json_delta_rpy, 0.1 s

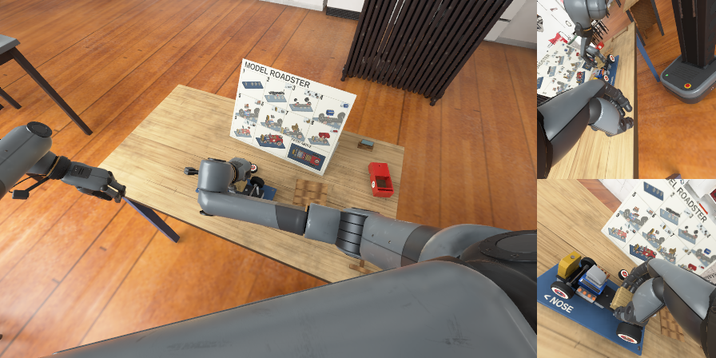R 535 -3 81, -1 0 -100, 81 -58 -1, 35, tips 17 19 123, 26 71 125, 6 72 125, -13 42 56. L 548 387 104, -1 1 -100, 17 98 0, 11, tips 17 -41 123, 25 -68 125, 6 -68 125, -14 -43 56. Base. Head -13 58. Camera 118 -15 735, 52 -12 -85, -22 -98 0

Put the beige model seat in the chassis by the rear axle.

{"right": {"position": {"x": 1.3, "y": 0.3, "z": -2.6}, "rotation": {"roll": -0.1, "pitch": -0.2, "yaw": -0.3}, "grip": 0.22}}
